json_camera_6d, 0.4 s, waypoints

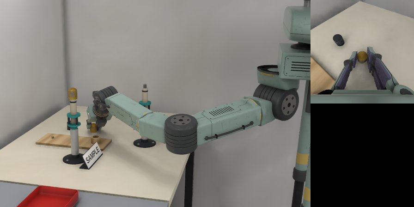R -243 84 1706, -31 42 86, 92 -10 38, 27. Base. Camera 584, 1 -96 -28
{"arm": {"position": [-0.243, 0.084, 1.706], "rotation": [-0.239, -0.903, 0.357, 0.922, -0.096, 0.376], "gripper": 0.027}, "base": [0.000, 0.000, 0.000]}

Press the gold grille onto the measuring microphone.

{"arm": {"position": [-0.242, 0.075, 1.704], "rotation": [-0.238, -0.903, 0.357, 0.922, -0.095, 0.376], "gripper": 0.014}, "base": [0.001, 0.000, 0.000]}
